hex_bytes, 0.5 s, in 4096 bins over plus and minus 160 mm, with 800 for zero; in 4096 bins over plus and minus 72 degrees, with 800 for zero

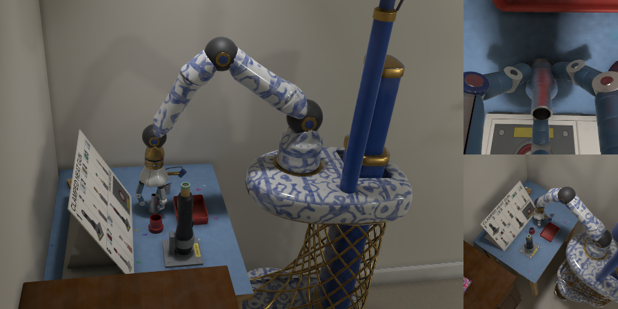R -186 1001 1406, -1 100 1, -31 0 -95, 25, tips 0 -19 146, 18 10 146, -19 11 146. Base. Camera 1026, 3 49 87, 100 -7 0

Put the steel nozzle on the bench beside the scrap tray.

800800800800800800BE280078180987484D80C78E84280C800800800
